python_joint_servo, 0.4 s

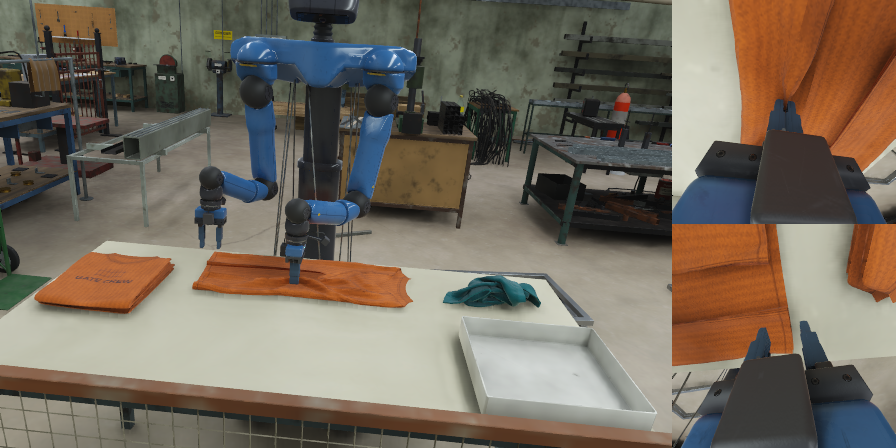R joints 23 -16 131 2 -110 -27, 325 -310 75, 10 0 -99, 8 -100 1, 44. L joints -33 10 95 -1 -104 -58, 439 -9 32, 3 0 -100, -100 0 -3, 4. Torso joints 690. Base. Camera 1822 178 736, -94 -5 -35, -7 100 6
right.servo_j([0.401, -0.271, 2.285, 0.042, -1.920, -0.468])
right.gripper.move(0.044)
left.servo_j([-0.568, 0.181, 1.665, -0.018, -1.816, -1.009])
left.gripper.move(0.004)
torso.move(0.690)
base.move(0.000, 0.000, 0.000)

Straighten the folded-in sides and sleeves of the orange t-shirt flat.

left.servo_j([-0.579, 0.156, 1.674, -0.018, -1.801, -0.997])
left.gripper.move(0.005)
